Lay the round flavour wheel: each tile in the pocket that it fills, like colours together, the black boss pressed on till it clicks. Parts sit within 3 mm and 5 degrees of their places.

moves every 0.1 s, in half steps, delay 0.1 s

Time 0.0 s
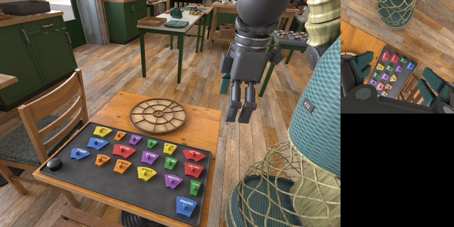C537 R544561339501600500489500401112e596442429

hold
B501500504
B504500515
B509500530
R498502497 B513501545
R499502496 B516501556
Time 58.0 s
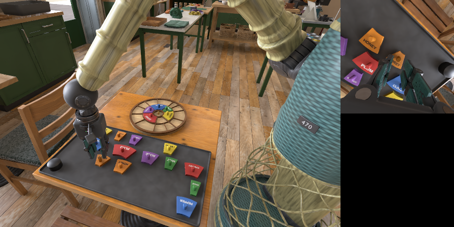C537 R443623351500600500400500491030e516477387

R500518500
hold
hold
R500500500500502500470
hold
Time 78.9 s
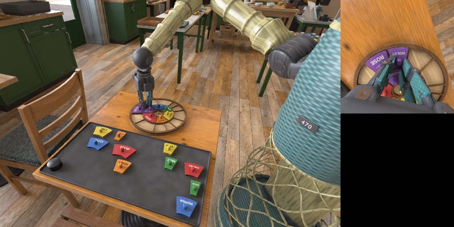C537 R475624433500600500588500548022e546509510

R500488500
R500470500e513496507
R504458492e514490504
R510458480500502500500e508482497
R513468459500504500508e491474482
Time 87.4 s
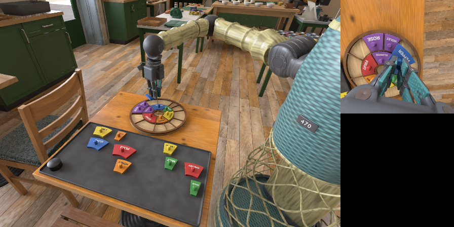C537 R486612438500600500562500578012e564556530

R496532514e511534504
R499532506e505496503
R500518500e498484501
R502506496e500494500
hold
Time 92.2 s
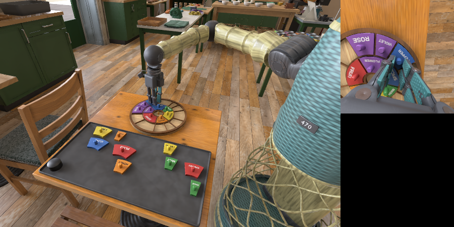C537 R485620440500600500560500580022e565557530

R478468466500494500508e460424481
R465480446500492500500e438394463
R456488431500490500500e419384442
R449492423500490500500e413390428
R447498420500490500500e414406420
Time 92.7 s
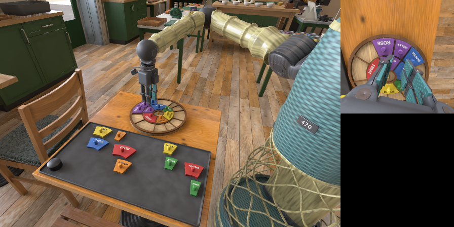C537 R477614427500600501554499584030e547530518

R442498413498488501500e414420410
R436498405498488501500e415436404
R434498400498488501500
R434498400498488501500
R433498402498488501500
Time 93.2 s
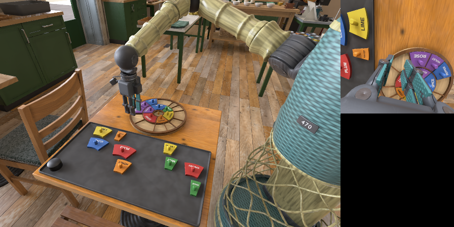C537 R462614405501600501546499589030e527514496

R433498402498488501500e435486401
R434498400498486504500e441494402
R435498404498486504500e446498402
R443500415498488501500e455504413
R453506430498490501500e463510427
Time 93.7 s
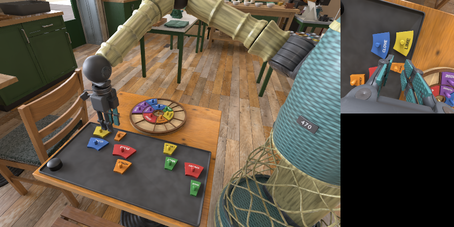C537 R442614376501600501533499594030e507510463

R467516455500494503500e474514451
R479520473500496503500e484514470
R491516489
R498510497
hold
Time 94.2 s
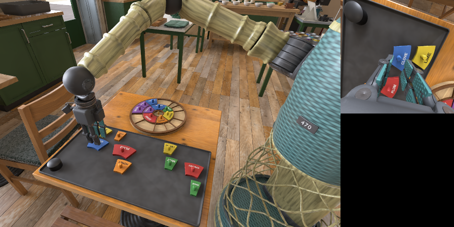C537 R436619367500600501529499596030e502513454

R500500500
hold
hold
hold
R501518502
R503534500
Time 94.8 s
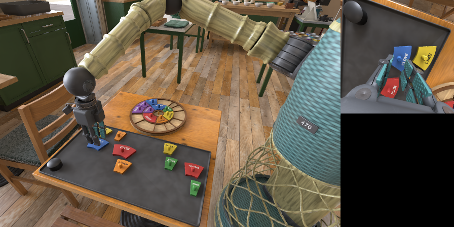C537 R436620367500600500529500596030e502513454

R503532500
R500516500
R500506500
hold
hold
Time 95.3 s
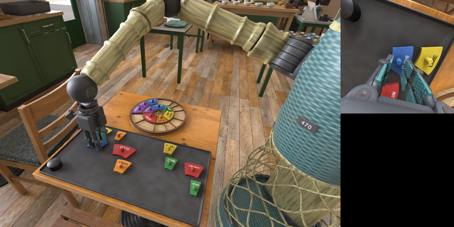C537 R436625367500600500529500596030e501515453

R502498499500500500470
hold
hold
hold
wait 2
R500480500
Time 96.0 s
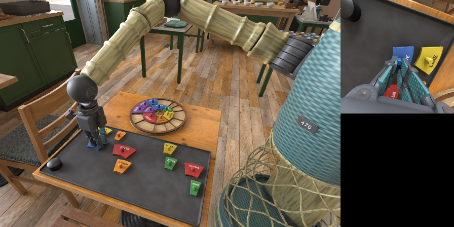C537 R436625367500600500529500596012e501515454

R501460502
R509448508e515480522
R519450518e519482534
R534462537e527482550
R548472554499498498500e536486568
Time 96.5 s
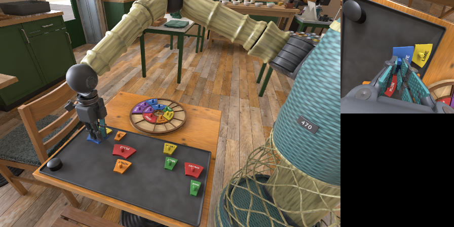C537 R439615370499600500529500596012e506510461

R563480573e545494587
R571486584502498499500e554500598
R575492589e559508601
R576498587e562516599
R576500587500498497500e568526599
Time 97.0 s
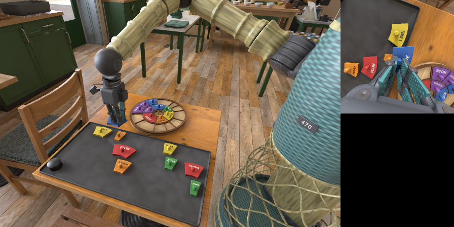C537 R457611391499600500527501596012e522511488

R578502589e572536598
R576500590e579550601
R576500587e584564600
R572500581502498499500e583574590
R565502576e582590581
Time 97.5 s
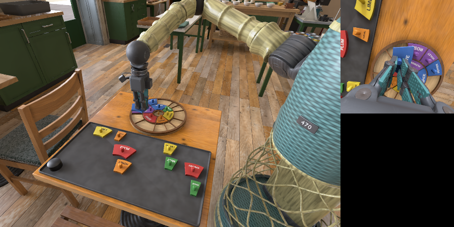C537 R477611415499600499526501596012e545526515

R560502570e581602571
R556502565
R554500562503498498500
R554502562e577622539
R554506562
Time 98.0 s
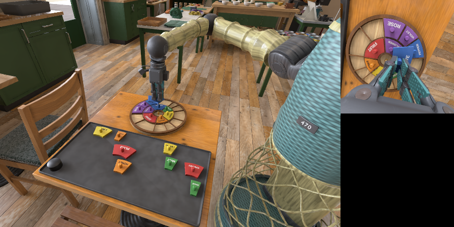C537 R493611433499600499525501597012e567559531

R544514552
R529522533
R514530514
R507534505
R503524500
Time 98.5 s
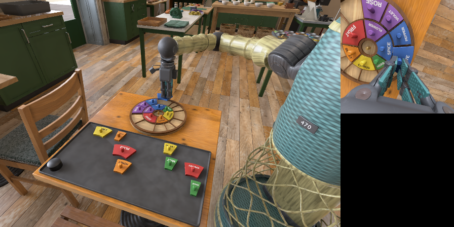C537 R501616443500600500525500597012e578574534

R500514500
hold
hold
hold
R502504499
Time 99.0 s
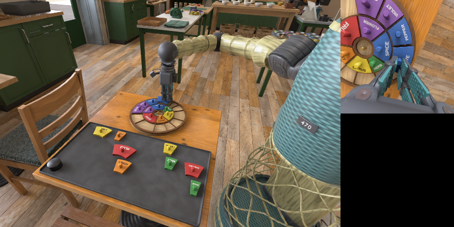C537 R501619443500600500525500597012e579574534

R502508499
R502510499
R502508499
R502512499
R500516500
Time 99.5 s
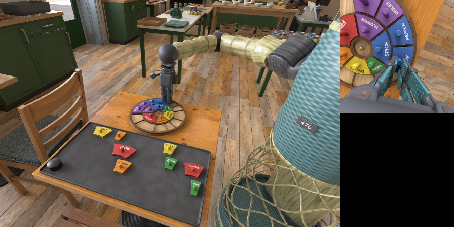C537 R501622443500600500525500597012e579574534

R500510500
hold
hold
R502500499500500500510
hold
hold
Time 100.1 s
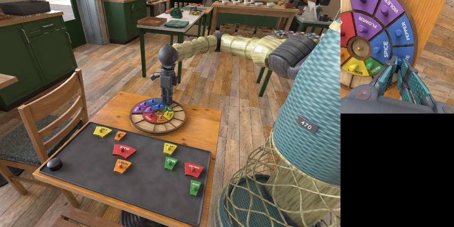C537 R501623443500600500525500597022e579574534

hold
R500488500
R500470500e499506498
R501460492500498500500
R505460478500496500500
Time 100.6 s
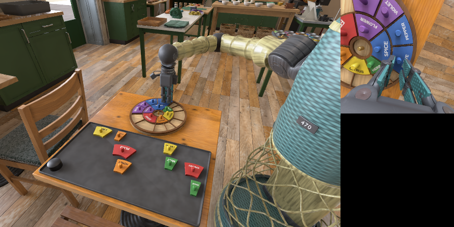C537 R501621443500600500525500597022e579575534

R511470459500494500508
R516484434500492500500
R522494414500490500500
R523498406500490500500
R524498405499490498500
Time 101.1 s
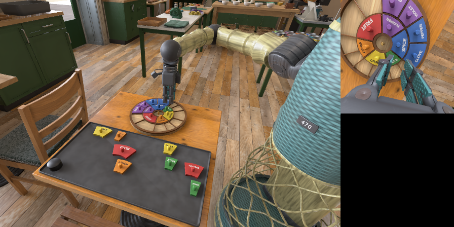C537 R505614427500600501518499598030e563553529

R524498405497490500500
R526498403497488500500
R525498402497488500500
R525498399497490500500
R527500395497490500500e414416400
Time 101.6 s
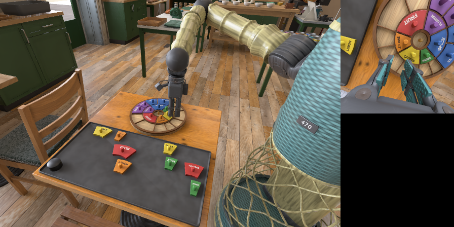C537 R511614401500600501508499600030e539521509

R527500389498488501500e413426386
R528498384497486500500e415434373
R529498378497486500500e419442365
R529498375497486500500e426452360
R531500374497486500500e435462355
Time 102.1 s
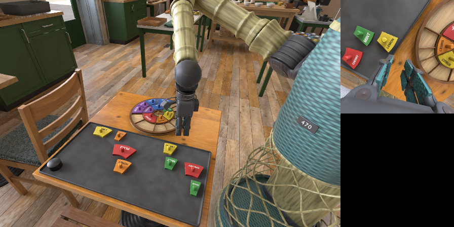C537 R519614370499600501496499600030e515503473

R531500374497486500500e445472355
R531498374497486500500e454480358
R531498374497486500500e462486362
R526502388497488500500e471494375
R523506406499488498500e480500396
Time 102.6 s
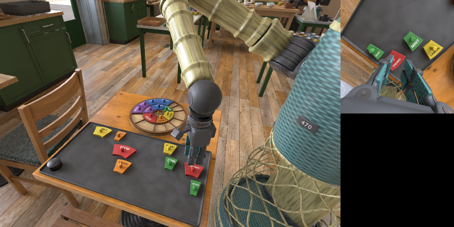C537 R527614336499600501483499599030e503497435

R516514434497490500500e485508426
R509522457497494500500
R504520479
R501512492
R500504497
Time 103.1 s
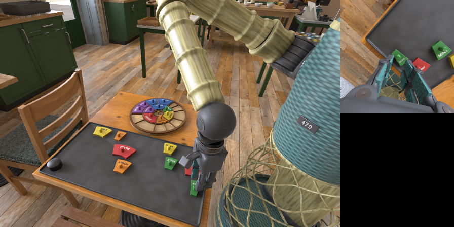C537 R530619323500600501477499597030e501499422

hold
hold
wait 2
R501500502
hold
hold
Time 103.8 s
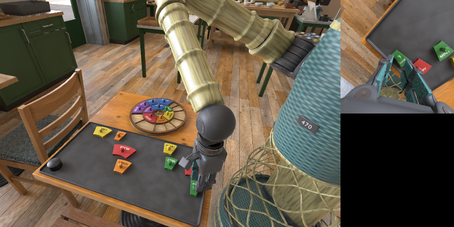C537 R530619323500600500477500597030e500499422

hold
R499518498
R499536498
R500534500
R500518500e493516498
R500506500e497510502
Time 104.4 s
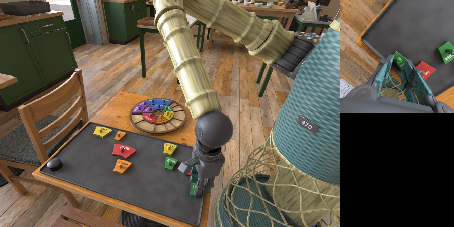C537 R530625323500600500477500597030e499502420

hold
R500500500500500500470
hold
hold
hold
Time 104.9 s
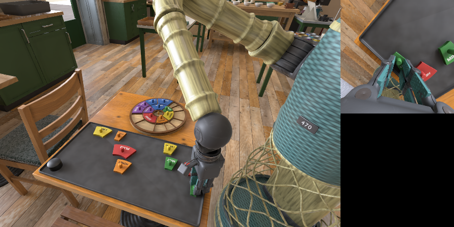C537 R530625323500600500477500597012e499502420

hold
hold
R500480500
R501460502
R499450511
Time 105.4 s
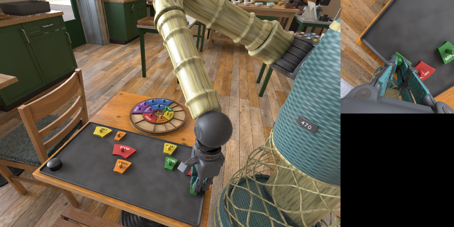C537 R530621324500600500477500597012e500500422

R495452527500504500500e514480547
R491462550500508500500e516488572
R490474574500510500500e521492591
R486480595500510500500e528498613
R484484609502512499500e535504628
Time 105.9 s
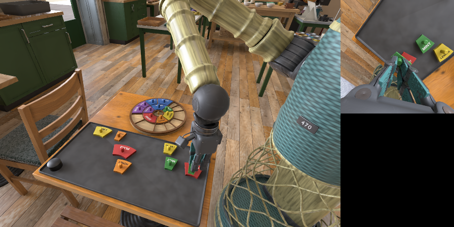C537 R527612340500600499484501599012e506496444

R482492616502512499500e541514636
R480498617503512500500e546524637
R482500616503514500500e555532635
R483500615503514500500e564540636
R482500613503512500500e570550631
